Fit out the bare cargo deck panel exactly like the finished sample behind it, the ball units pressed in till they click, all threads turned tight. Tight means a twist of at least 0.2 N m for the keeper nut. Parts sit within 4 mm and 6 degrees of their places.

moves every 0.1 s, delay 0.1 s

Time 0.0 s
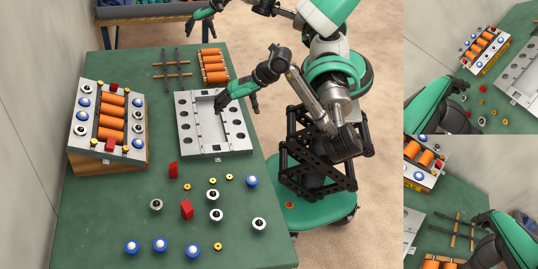C544 R500703614501600500401501516096t515488623i521606624m504606625r487607622l472604602e573694668 L527685470501600500599499483096t515512623i521394624m504394625r487393622l472396602e604697445

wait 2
Li501500500r500511501l500502501
Li502500500m501500500r500542494l502524507
Li502500500m502500500r502563467l506554496
Lr503551448l507561468
Ll505539455
Ll501511465
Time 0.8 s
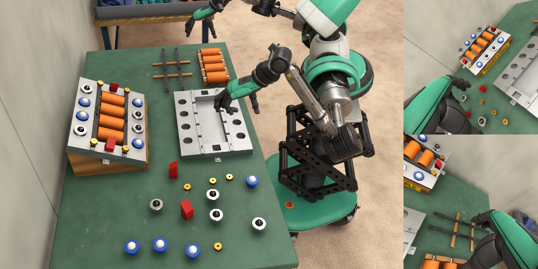C544 R500703614501600500401501516096t515488623i521606624m504606625r487607622l472604602e573694668 L527685470501600500599499483096t515512623i523394624m506394625r489457591l477450598e604697445

Ll500500486
Lr500499495l501500495
Ll501499496
Ri501500500r500489501l500498501 Lr500500498l501500498
Ri502500500m501500500r500458494l502476507 Lr500500499l500499499
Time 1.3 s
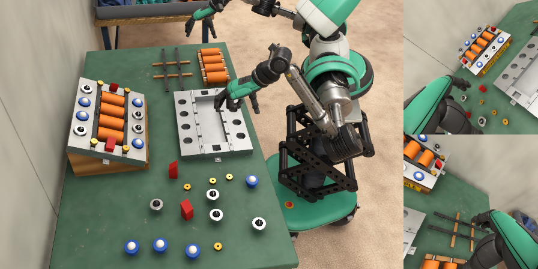C544 R500703614501600500401501516096t515488623i521606624m504606625r487607622l472604602e573694668 L527685470501600500599499483096t515512623i523394624m506394625r490460567l479462561e604697445

Ri502500500m502500500r502437467l506446496 Ll500500499
Rm502500500r503449447l507439468
Rr502477457l505461455
Rl501489465
Rr500500496l500500486
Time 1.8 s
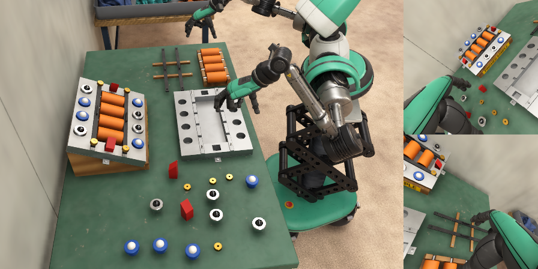C544 R500703614501600500401501516096t515488623i523606624m506606625r490539574l479538577e573694668 L527685470501600500599499483096t515512623i523394624m506394625r490460566l479461559e604697445

Rr500500498l501500497
Rr500500498l501500498 B500496502
Rr500500498 B501487509
Rr500500498 B502473518
R501500504r500500498l500500498 B504460527
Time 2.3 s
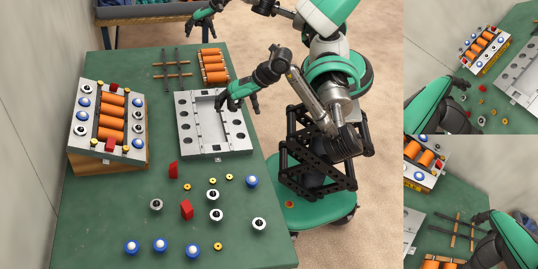C544 R500703613501600500401501515096t515488623i523606624m506606625r490539569l479538562e572694669 L528686470501600500599499484096t515512623i523394624m506394625r490460566l479461559e606697447

L501497506 B505449534
B507441540
Rr500501499l500501499 B507436543
B508434545
B507435544
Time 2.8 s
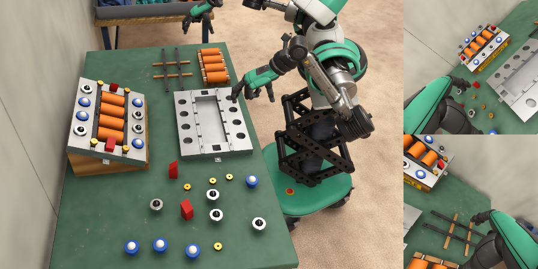C544 R496703623501600500400501503096t515488623i523606624m506606625r490539567l479539560e562694686 L542685484501600500600499496096t515512623i523394624m506394625r490460566l479461559e622697470

B507439541
B505447536
B504456530
B503468522
B502481513
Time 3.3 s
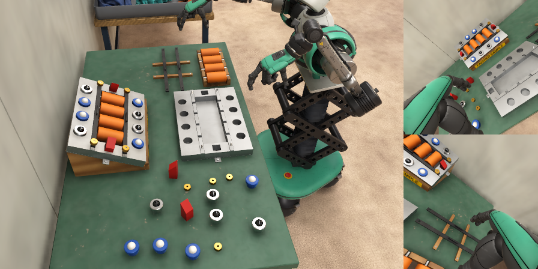C544 R491703633501600500401501489096t515488623i523606624m506606625r490540566l479539559e547694704 L556685502501600500600499510096t515512623i523394624m506394625r490460566l479461559e637697497

hold
hold
hold
hold
hold
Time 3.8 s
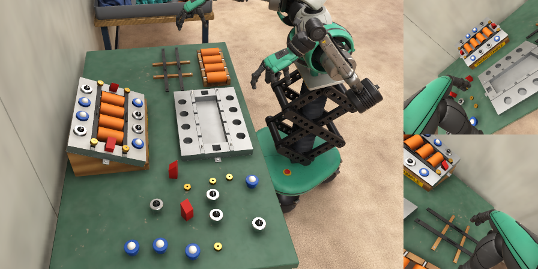C544 R490703633501600500401501487096t515488623i523606624m506606625r490540566l479539559e544694706 L558685503501600500599499512096t515512623i523394624m506394625r490460566l479461559e639697502

hold
hold
hold
hold
hold
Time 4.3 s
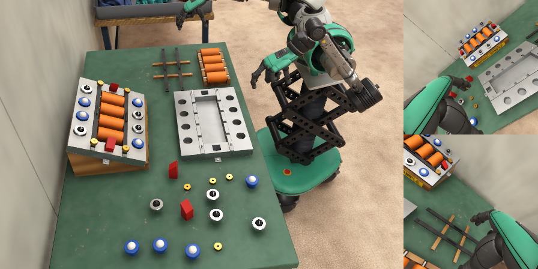C544 R490703633501600500401501487096t515488623i523606624m506606625r490540566l479539559e545694706 L558685504501600500599499512096t515512623i523394624m506394625r490460566l479461559e638697502

L501501499
L502503497
L503506494501499499500
L503508493
L504511491502499499500e506508500
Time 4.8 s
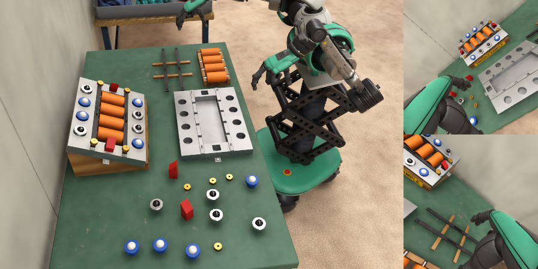C544 R490703633501600500401501487096t515488623i523606624m506606625r490540566l479539559e544694706 L558686502501600501599499513096t515512623i523394624m506394625r490460566l479461559e640698502

L504513490502499499500e506510500
Re500501500 L504516489503499499500e505513501
L504518489504500499500e506513503
L505522489505500500500e507516503
L504526490505501499500e506519503
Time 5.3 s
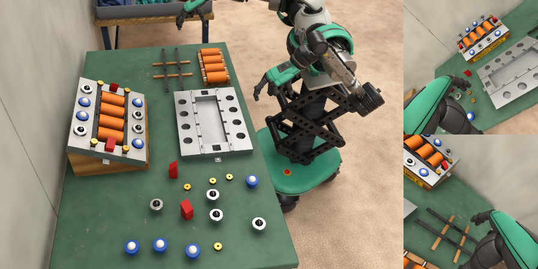C544 R490703633501600500401501487096t515488623i523606624m506606625r490540566l479539559e544694706 L560694497503600506599496514096t515512623i523394624m506394625r490460566l479461559e642703503

L502530491505502499500e504520503
L499532494506503499500e503524504
L496535498508503500500e499525504
L492537502509505501500e496528505
L489540507509507501500e493529506
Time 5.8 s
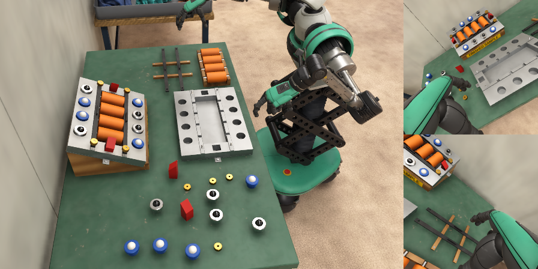C544 R490703633501600500401501487096t515488623i523606624m506606625r490540566l479539559e544694706 L561709494504599516599494510096t515512623i523394624m506394625r490460566l479461559e644714504

L484539514509508501500e489530507
L479539521509510501500e484530508
L474537528509512502500e480530509
L469534536509514503500e476529510
L466530544508516504500e471528511
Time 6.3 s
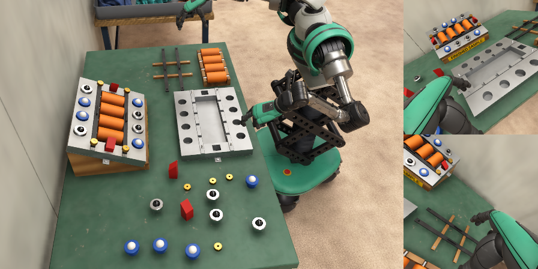C544 R490703633501600500401501487096t515488623i523606624m506606625r490540566l479539559e545694706 L552729503506595531600496493096t515512623i523394624m506394625r490460566l479461559e638729508

L464525551507518505500e467526512
L462519558506519505500e464522513
L462513564505520506500e461518514
L464507568503521507500e459513516
L467502571502522507500e458509517
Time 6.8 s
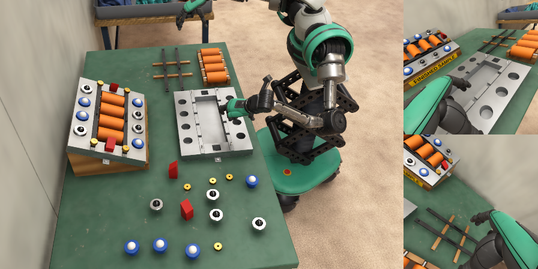C544 R490703633501600500401501487096t515488623i523606624m506606625r490540566l479539559e544694706 L533740530511591539592505462096t515512623i523394624m506394625r490460566l479461559e620740514

L471497573500522508500e457504517
L476494574499522508500e458501516
L481491573498522508500e459496516
L486489571497522508500e461492517
L491488567495521508500e463489517
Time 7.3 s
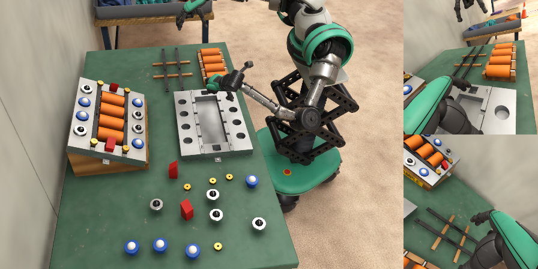C544 R490703633501600500401501487096t515488623i523606624m506606625r490540566l479539559e544694706 L519739567514593533569515429096t515512623i523394624m506394625r490460566l479461559e598741522

L496489562494519508500e467487516
L499491557493518508500e470486515
L502493552493517508500e473484514
L504495546493516507500e477484513
L505495539493514506500e480484512
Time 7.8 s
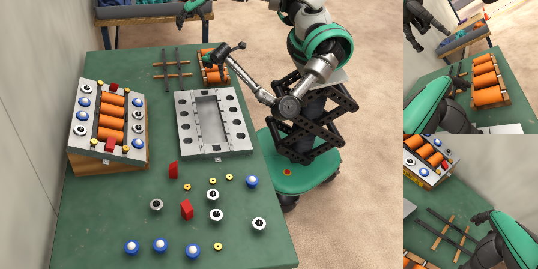C544 R490703633501600500401501487096t515488623i523606624m506606625r490540566l479539559e544694706 L517735597510598517538512408096t515512623i523394624m506394625r490460566l479461559e580734530

L505496533494512506500e483484511
L505498527494510505500e486486509
L505499522495508505500e489488507
L504500517495506504500e491490506
L503500512496505503500e493492505
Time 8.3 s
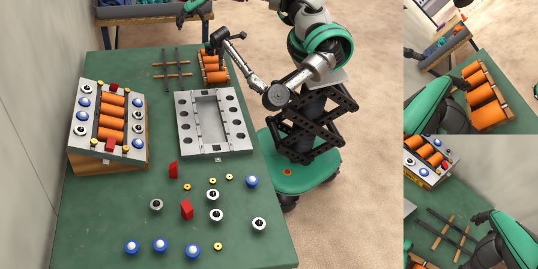C544 R490703633501600500401501487096t515488623i523606624m506606625r490540566l479539559e544694706 L519733613503600504517504402096t515512623i523394624m506394625r490460566l479461559e572726536

L502500508e495495503
L502500505499502501500
hold
hold
L500499499
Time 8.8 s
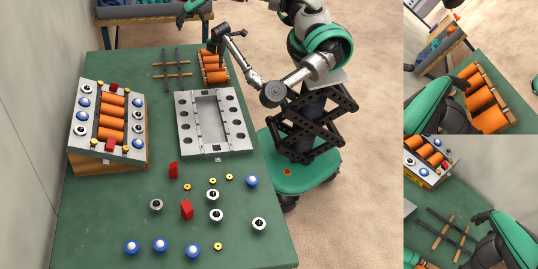C544 R490703633501600500401501487096t515488623i523606624m506606625r490540566l479539559e544694706 L520734617500600500512500401096t515512623i523394624m506394625r490460566l479461559e569723537

hold
hold
R505504515500499500500 L500507500t500498500i500505501m500502500
R510509532500498500500 L501515500t500493501i500510501m500507500
R516513550500496500500 L501519501500500499500t500489501i501514501m500512500
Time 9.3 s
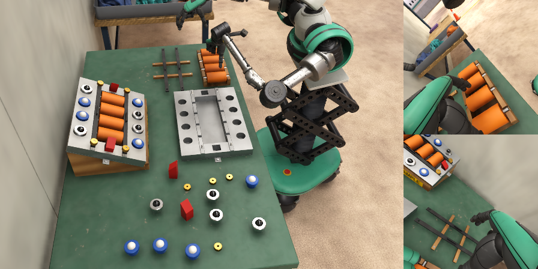C544 R491704635501600500401501486096t515488623i523606624m506606625r490540566l479539559e545695708 L520734616500600500512500401096t515512623i523396625m506394625r490460566l479461559e569724537

R519515559500495500500e530514555 L501516502t500486501i501512500m500512500
R521517564500495500500e540513559 L500509501t500488500i500511500m500512500
R521518565500495500500e548510557 Lt500489500i500511500m500512500
R521518565500494500500e555507553 Lt500494500i500505500m500511500
R521518565500494499500e562501548 Lt500494500i500504500m500505500
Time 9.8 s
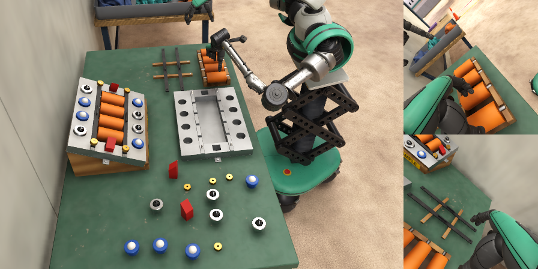C544 R500712664500600500402500479096t515488623i523606624m506606625r490540566l479539559e562702735 L520741616501600500512500401065t515494624i524416626m506412625r490460566l479461559e571727537

R521518565500495499500e568494542 Lt500496500m500503500
R521517565501495499500e572485534 Lt500495500i500503500m500502500
R521517565501495500500e574480525 Lt501482498i499510499m500510498r500500498l500499498
R521516565500495500500e573476516 Lt500496500i500502500m500502500r500500499l500499500
R521518564500495499500 Lt500503500i500497500m501498500r500500501l500500501
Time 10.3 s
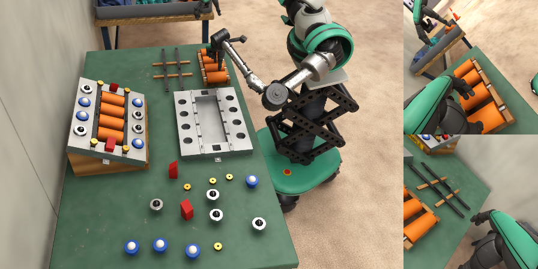C544 R510721697500600500405500469096t515488623i523606624m506606625r490540566l479539559e596698756 L520741616501600500512500401047t515483624i524422625m506421625r490460566l479461559e571726537

R519516562500495500500 Lr500500501
R516515552500496500500 Lm500498500
R512510539500497500500
R507505521 Lt500501500
hold
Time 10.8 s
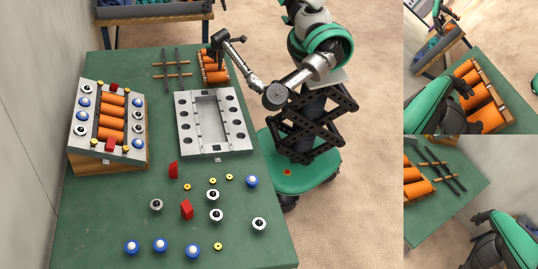C544 R519729725500600500407499462096t515488623i523606624m506606625r490540566l479539559e622689757 L520741616501600500512500401052t515486624i524420625m506420625r490460566l479461560e571727537

R500500501
hold
L501501499
L503507493
L505515487
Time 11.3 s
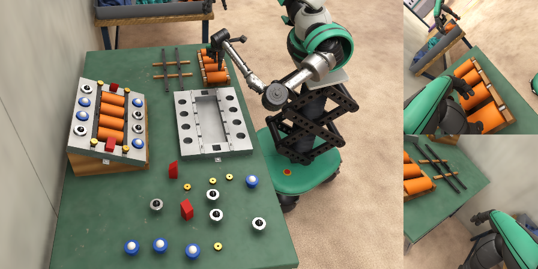C544 R519729727500600500408500462096t515488623i523606624m506606625r490540566l479539559e623689756 L520741616501600500512500401052t515487624i524420625m506420625r490460566l479461560e571727536

L505523487501500501500
L503526492
L501524497
L500518499
L500510500
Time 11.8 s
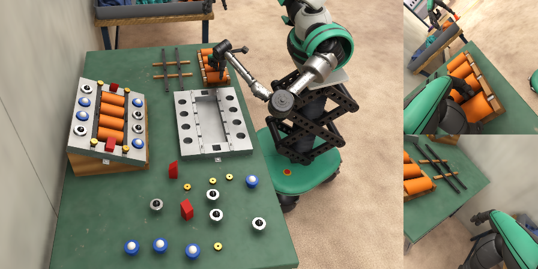C544 R519729727500600500408500462096t515488623i523606624m506606625r490540566l479539559e623689756 L522751612500600501512501401052t515487624i524420625m506420625r490460566l479461560e577732532

Li500501500
Li500502500
hold
Lt500497500i500501500m501500500
Lt500495500i500501500
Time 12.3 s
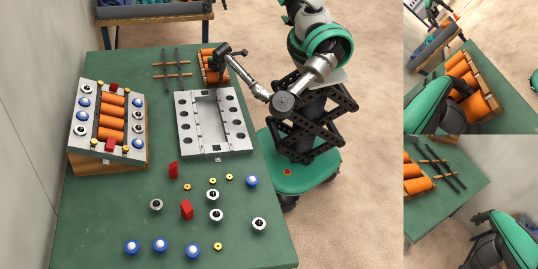C544 R519729727500600500408500462096t515488623i523606624m506606625r490540566l479539559e623689757 L522754612499600501512501401054t515487624i524418625m506418625r490460566l479461560e578733532

Li500501500m500501500
Lt500496500i500501500m499500500
Lt500496500i500501500
Lt500501500
L500500499t500495499i500504500m500504500r500500499l500500499
Lt501485497i499509499m500509498r500500497l500500497
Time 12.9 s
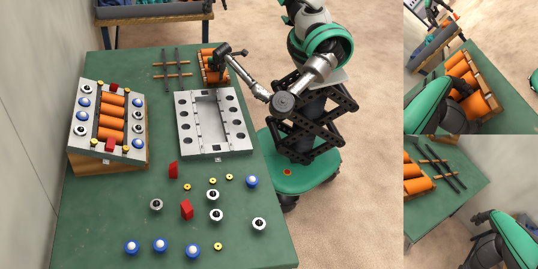C544 R519729727500600500408500462096t515488623i523606624m506606625r490540566l479539559e623689756 L522754612500600501512501401050t515481624i524417625m506416625r490460566l479461560e578733532

Lt502475493i499514498m500514497l501500497
Lt502478494i499515498m500514497r500500497
L500498498t502478493i499516498m500516497r500500497l501499497
L500486498r500500497
L499473494r500500497
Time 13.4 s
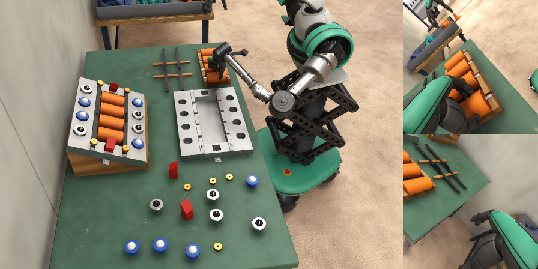C544 R519729727500600500408500462096t515488623i523606624m506606625r490540566l479539559e623689756 L522753612500600501512501401038t516472623i524420625m506420625r490460562l479460555e578733532

L494465479t501483495i499515498m500515497r500500497l500500498
L489465461t498521506i501497502m500497503r500500502l500500502
L484475446
L485487450l500501502
L492496472i500498500r500500502l500500502
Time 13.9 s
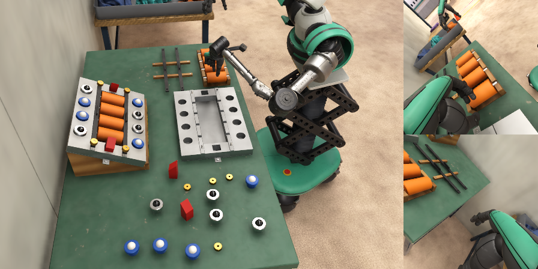C544 R519729727500600500408500462096t515488623i523606624m506606625r490540566l479539559e623689756 L517739595500600501512501401030t515474624i524429626m506429625r491460562l479460556e578726528

Lr500500502l500500502
L500500501l500500502
Lr500500502l500500502
hold
Lt500501500i500499500m500499500r499500502l500500501
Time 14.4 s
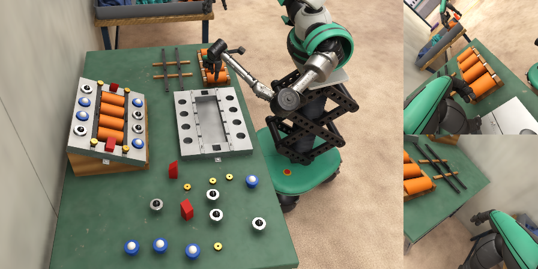C544 R519729727500600500408500462096t515488623i523606624m506606625r490540566l479539559e623689756 L515739591500600501512501401036t515478624i524428625m506428626r491460565l479461559e579725526

L503501508t500507500i500493500m500493500
L506502519t500508500i500492500m500492500
L510504532
L513505541
L513505540
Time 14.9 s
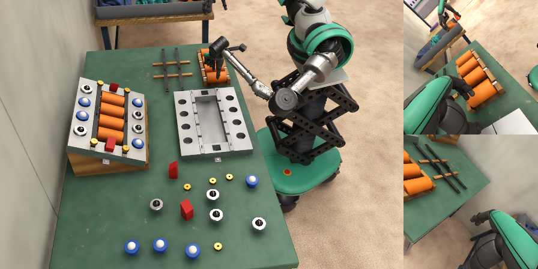C544 R519729727500600500408500462096t515488623i523606624m506606625r490540566l479539559e623689756 L518740600500600501512501401051t515486624i524420625m506420626r490460566l478461559e578726528

L511504532499500500500
L506502519
L503500508
hold
hold
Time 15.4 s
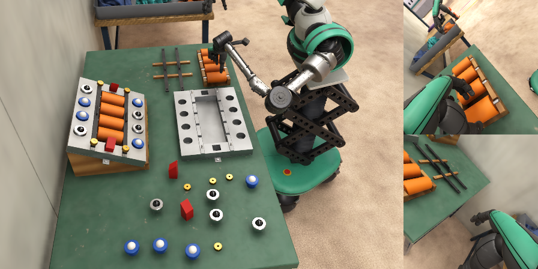C544 R519729727500600500408500462096t515488623i523606624m506606625r490540566l479539559e623689756 L522741612500600499512499401052t515486624i524420625m506420626r490460566l478461559e574728533

L499515500
L499530501501500499500
L499534500
L500526500
L500515500
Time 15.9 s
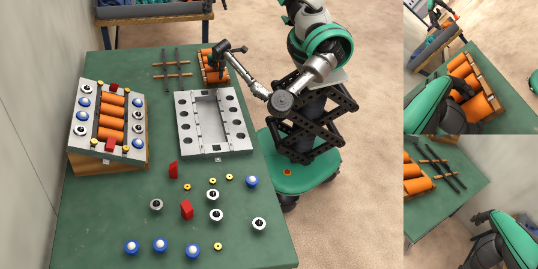C544 R519729727500600500408500462096t515488623i523606624m506606625r490540566l479539559e623689756 L522751612501600501512500401052t515486624i524420625m506420626r490460566l478461559e577732533

hold
hold
hold
Lt500496500i500501500m500501499
Lt500494500i500501500
Li500501500m500501500
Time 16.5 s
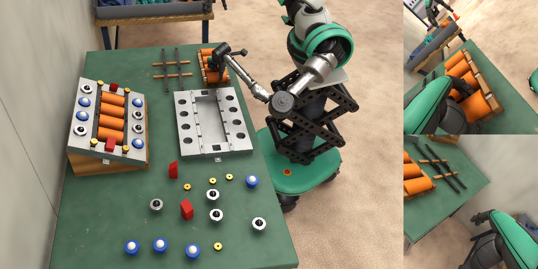C544 R519729727500600500408500462096t515488623i523606624m506606625r490540566l479539559e623689756 L522754612500600501512501401052t515485624i524418625m506417625r490460566l478461559e578733533

Lt500496500i500501500m500501500
Lt500499500i500502500
Lt501491499i499506500m500506499r500499498l501500499
Lt502481496i499512499m500511498r500500497l501500497
Lt502475493i499515498m500515497
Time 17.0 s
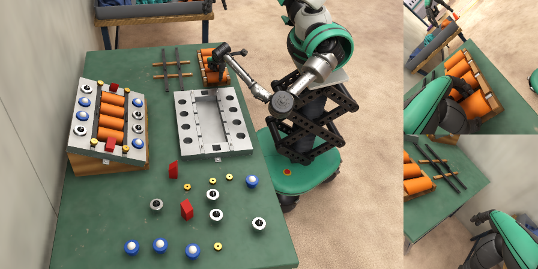C544 R519729727500600500408500462096t515488623i523606624m506606625r490540566l479539559e623689756 L522754612501600501512501401044t515476624i524418625m506418625r490460565l479461559e578733533

Li499515498r500500497
Lt502477493i499517498m499516497r500500497l501500498
L501498498m499516496l501500498
L501489498r500500497l500500498
L500477495l500500498
L497466484t502479493i499517497m500516496r500499497l500500498
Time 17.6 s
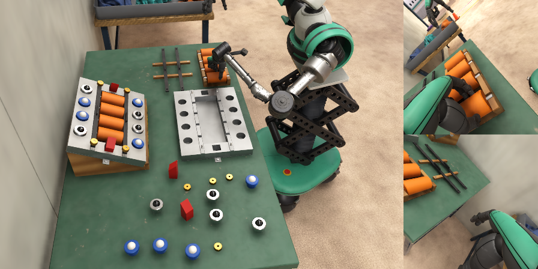C544 R519729727500600500408500462096t515488623i523606624m506606625r490540566l479539559e623689756 L522753612501600501512501401036t516472623i524421625m506421625r490461561l479460555e578733533

L493465471t500497499m500508499l500499498
L489472457t498525507i501493502m501494504r500500505l500501504
L487484449500501500500
L491494463
Lr500500502e503495494
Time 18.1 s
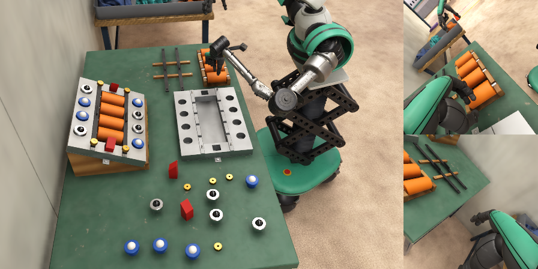C544 R519729727500600500408500462096t515488623i523606624m506606625r490540566l479539559e623689756 L518739596500600501512501401026t516471623i523430625m506430625r490461562l478461556e578726528

Li500499500m500499500r500500502l501500502
Lt500501500
hold
L500500500r500499501
L500500503t500504500i500496500m500496500
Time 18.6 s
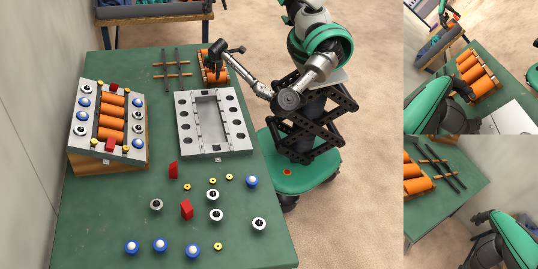C544 R519729727500600500408500462096t515488623i523606624m506606625r490540566l479539559e623689756 L517739593500600501511500401036t515478624i524428625m507428625r490460565l479461559e579725526

L501502514t500508500i500492500m500492500
L502504527t500508500
L502506539
L502506542
L502506537
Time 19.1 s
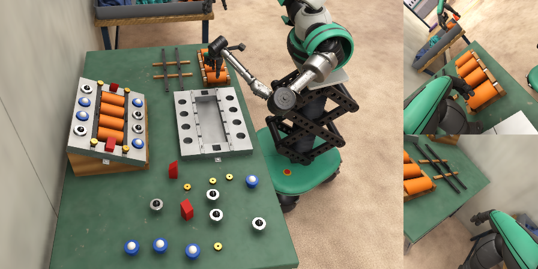C544 R519729727500600500408500462096t515488623i523606624m506606625r490540566l479539559e623689756 L517740602500600500511500401051t515486624i524420625m507420625r490460566l479461559e576726531

L502504526
L501502513
L500500504500499501500
L500500500
L501500500500500500500
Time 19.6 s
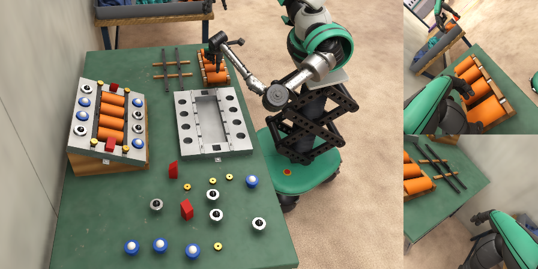C544 R519729727500600500408500462096t515488623i523606624m506606625r490540566l479539559e623689756 L518742613500600500512500401052t515487624i524420625m507420625r490460566l479461559e572728536

hold
L500500500
L500511500
L501526500
L501533500
